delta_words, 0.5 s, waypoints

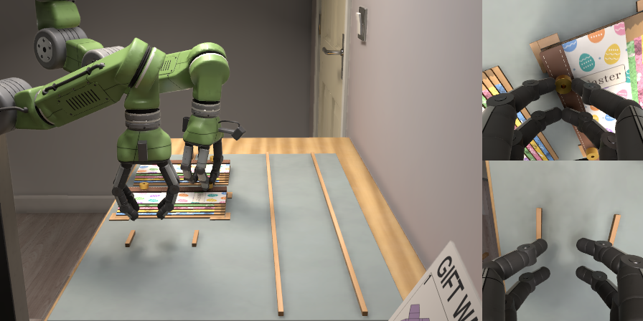R -170 406 1019, 0 100 0, 100 0 9, 32, tips 18 -24 147, 18 23 146, -18 23 146, -18 -23 146. L -92 440 1268, -9 99 4, -38 0 -93, 14, tips 19 16 146, 18 -15 146, -18 -7 143, -18 6 142. Base. Camera 1289, 0 30 95, 100 1 0

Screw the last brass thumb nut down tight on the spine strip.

R away 1 tipaway 0 close 1t500500500i500500500m500500500r500500500 L right 4 away 6 cw 25 close 14t499493498i500510497m500500501r500500501 B500499500
